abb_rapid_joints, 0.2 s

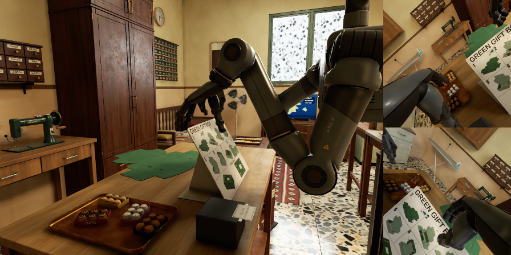R joints 42 34 -40 128 33 -99 48, 510 -28 312, 2 -3 -100, 94 34 1, 36, tips 17 20 124, 26 73 125, 6 74 125, -15 74 121. L joints 9 7 -2 144 4 -115 9, 443 250 292, 0 0 -100, -100 0 0, 96, tips 17 13 122, 29 -106 123, 6 -107 125, -18 -107 121. Torso joints 712. Camera 181 895 400, 41 -90 -15, -91 -41 -1
T_ROB_R: MoveAbsJ [42.4,34.1,-40.2,128.5,32.6,-99.4,48.4], vmax, fine, tool0;
T_ROB_R: g_MoveTo 36.3;
T_ROB_R: Set_thumb [17.1,20.3,123.9];
T_ROB_R: Set_index [25.9,72.6,124.9];
T_ROB_R: Set_middle [5.6,73.6,124.7];
T_ROB_R: Set_ring [-15.0,73.6,121.2];
T_ROB_L: MoveAbsJ [8.7,7.2,-2.2,143.7,4.2,-114.7,9.3], vmax, fine, tool0;
T_ROB_L: g_MoveTo 96.0;
T_ROB_L: Set_thumb [16.9,12.7,121.9];
T_ROB_L: Set_index [29.1,-106.0,123.5];
T_ROB_L: Set_middle [5.6,-106.9,124.6];
T_ROB_L: Set_ring [-18.0,-107.0,121.0];
Set_torso [712.2];

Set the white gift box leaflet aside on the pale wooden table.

T_ROB_R: MoveAbsJ [52.3,41.5,-46.8,123.6,44.8,-96.2,57.1], vmax, fine, tool0;
T_ROB_R: g_MoveTo 36.5;
T_ROB_R: Set_thumb [17.1,20.5,123.9];
T_ROB_R: Set_index [26.3,72.7,124.9];
T_ROB_R: Set_middle [5.6,73.1,124.7];
T_ROB_R: Set_ring [-15.4,74.0,121.2];
T_ROB_L: MoveAbsJ [8.7,7.2,-2.2,143.8,4.2,-114.8,9.4], vmax, fine, tool0;
